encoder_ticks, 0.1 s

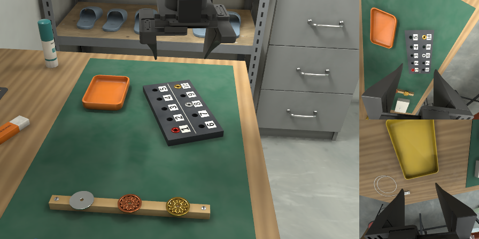R joints -1 27 70 85 87 0, 399 -296 125, -4 5 -100, 2 100 5, 75. L joints -1 20 82 78 91 -83, 416 352 114, 0 1 -100, 99 15 0, 75. Camera 436 -192 370, -3 81 -58, 100 5 3
2039,2359,2840,3017,3038,2051,75,2036,2275,2984,2933,3078,1108,75

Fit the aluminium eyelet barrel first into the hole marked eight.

done
